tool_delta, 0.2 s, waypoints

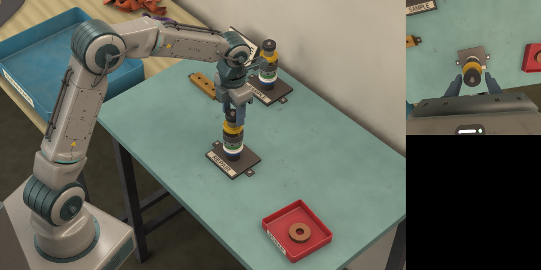R 33 1274 1265, 0 100 0, 54 0 -84, 54. Camera 1455, -3 73 68, 100 4 0

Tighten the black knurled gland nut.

R500500500500500488500
